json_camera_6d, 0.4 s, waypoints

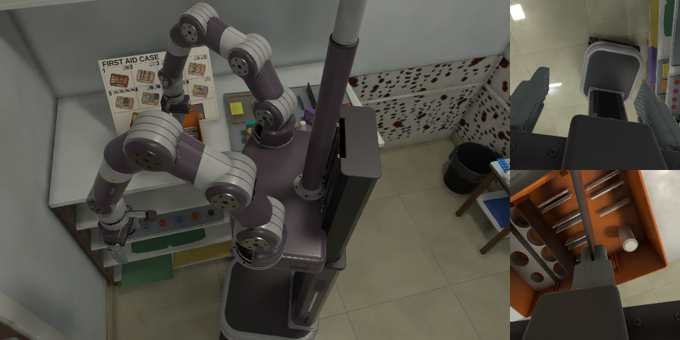R -282 -176 1421, -3 60 80, 100 6 -1, 2. L -347 197 1041, -2 61 79, 12 -79 60, 94. Base. Camera 1168, 2 -61 -80
{"right": {"position": [-0.282, -0.176, 1.421], "rotation": [0.057, -0.794, 0.605, 0.998, 0.061, -0.015], "gripper": 0.002}, "left": {"position": [-0.347, 0.197, 1.041], "rotation": [-0.993, -0.107, 0.057, 0.119, -0.787, 0.605], "gripper": 0.094}, "base": [0.000, 0.000, 0.000]}

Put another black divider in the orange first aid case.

{"right": {"position": [-0.282, -0.168, 1.432], "rotation": [0.048, -0.794, 0.606, 0.999, 0.053, -0.010], "gripper": 0.000}, "left": {"position": [-0.347, 0.197, 1.041], "rotation": [-0.993, -0.106, 0.057, 0.119, -0.787, 0.605], "gripper": 0.094}, "base": [0.000, 0.000, 0.000]}
